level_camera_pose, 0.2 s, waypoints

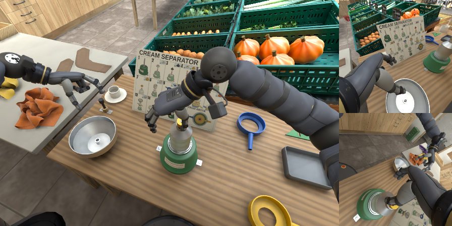R -3 386 267, 0 100 0, -100 0 -5, 69, tips 20 5 124, 23 89 125, 6 89 126, -10 40 66, -22 39 59. L -291 414 413, 48 81 -33, -57 1 -82, 84, tips 15 3 124, 24 -97 125, 6 -96 125, -10 -40 66, -21 -40 59. Base. Head 9 50. Camera 1406, 0 77 64, 100 0 0
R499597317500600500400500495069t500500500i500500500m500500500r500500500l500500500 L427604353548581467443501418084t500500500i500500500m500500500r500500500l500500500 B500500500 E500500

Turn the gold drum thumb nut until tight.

R496597319500600500400500495064t496506500 L427604354548581467443501418084 E501500
